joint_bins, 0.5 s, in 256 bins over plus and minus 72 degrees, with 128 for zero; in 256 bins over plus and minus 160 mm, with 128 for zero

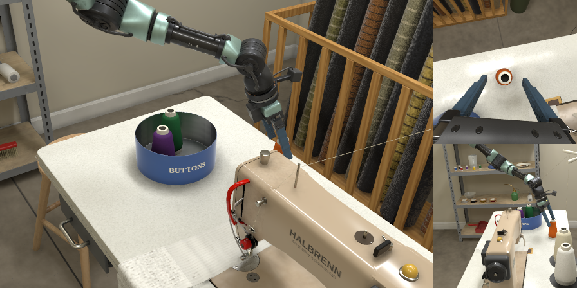R joints -65 43 78 61 -33 -57 150, 541 252 103, 33 17 -93, 47 -88 0, 79. Torso joints 777. Camera 509 -730 758, -9 82 -56, 99 15 5

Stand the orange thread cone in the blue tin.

139 130 125 109 124 139 131 217 128
